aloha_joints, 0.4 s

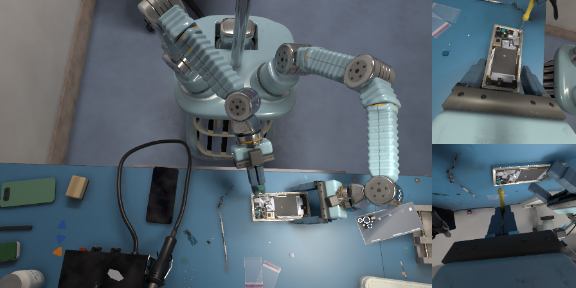R joints -49 17 -11 99 -57 32 55, 574 38 99, 80 23 -55, -27 96 0, 8. L joints 13 32 18 65 19 81 92, 601 157 23, 4 -74 -67, -100 -6 0, 77. Torso joints 245. Camera 754 -78 930, -34 0 -94, -3 100 1
[0.227, 0.567, 0.310, 1.127, 0.328, 1.413, 1.609, 0.82, -0.852, 0.295, -0.189, 1.720, -0.998, 0.558, 0.959, 0.08, 0.245]

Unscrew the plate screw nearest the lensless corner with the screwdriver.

[0.226, 0.568, 0.310, 1.124, 0.327, 1.415, 1.610, 0.72, -0.561, 0.257, 0.033, 1.722, -0.590, 0.422, 0.340, 0.00, 0.244]
